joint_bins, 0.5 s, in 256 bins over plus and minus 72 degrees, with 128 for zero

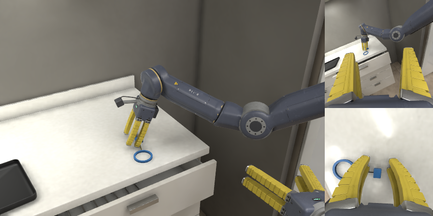R joints 57 -1 12 55 144 112 -65, 842 -260 14, 35 13 -93, 35 -94 0, 49. L joints 9 21 -1 144 -126 78 -53, 426 88 204, 42 -90 -7, -89 -40 -20, 110. Camera 582 704 696, 13 -86 -49, -99 -15 0

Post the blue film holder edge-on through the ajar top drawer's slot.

128 128 128 128 128 128 128 34 128 128 128 128 128 128 128 255
